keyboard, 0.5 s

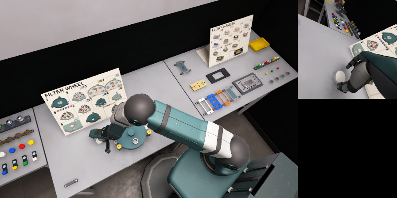R -199 1053 290, 0 100 0, -95 0 31, 33, tips 15 14 124, 15 80 126, 6 43 74. Base. Camera 1943, 8 88 47, 100 -9 0

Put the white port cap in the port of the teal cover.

> a2 f24 x9 thumb 1 7 0 index 1 -5 0
